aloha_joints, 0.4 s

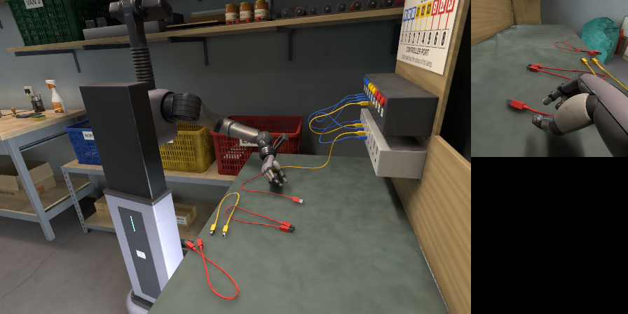R joints 63 -10 -76 122 79 -44 113, 87 -526 52, -18 -72 -67, -98 22 3, 11, tips 12 23 104, 13 56 106, 6 37 62, -8 34 55. Torso joints 739. Base. Camera -741 -790 521, 81 44 -39, 45 -89 -7
[1.105, -0.175, -1.320, 2.127, 1.385, -0.760, 1.972, 0.13, 0.012, 0.023, 0.104, 0.013, 0.056, 0.106, 0.006, 0.037, 0.062, -0.008, 0.034, 0.055, 0.739, 0.000, 0.000, 0.000]

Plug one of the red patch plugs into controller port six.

[1.104, -0.181, -1.324, 2.123, 1.376, -0.765, 1.983, 0.13, 0.012, 0.023, 0.104, 0.013, 0.056, 0.106, 0.006, 0.037, 0.062, -0.008, 0.034, 0.055, 0.739, -0.101, -0.011, -0.022]
